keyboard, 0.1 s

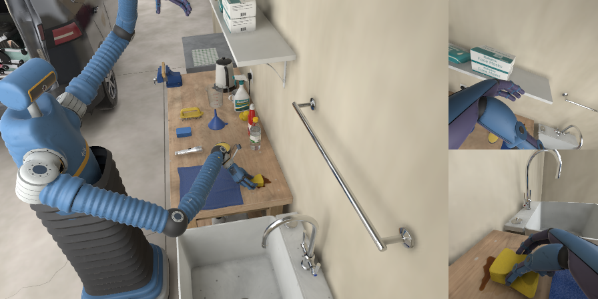R 85 1201 1132, 70 71 11, 15 0 -99, 42, tips 15 12 144, 24 69 142, 6 69 142, -9 32 69. L -222 374 1295, 43 53 -73, -79 -17 -59, 116, tips 15 27 139, 23 -111 142, 6 -111 142, -11 -112 137. Camera 1556, -4 65 76, 100 6 0

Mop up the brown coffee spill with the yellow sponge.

R> d3 s12 x3
